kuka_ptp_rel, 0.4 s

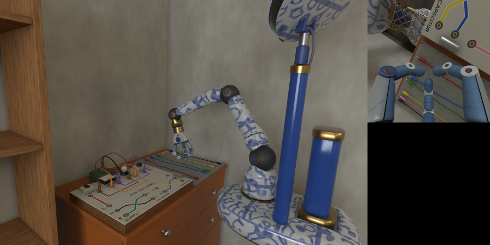R joints 25 34 32 91 -16 80 14, 475 -18 1028, -33 0 -94, 94 -4 -33, 18, tips 0 -17 133, 15 8 133, -15 8 133. Torso joints 572. Base. Camera -158 940 1439, 55 -81 -18, -82 -57 4

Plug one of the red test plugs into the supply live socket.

PTP_REL {A1 2.64, A2 9.21, A3 -1.80, A4 0.26, A5 -3.61, A6 -1.76, A7 -2.76}
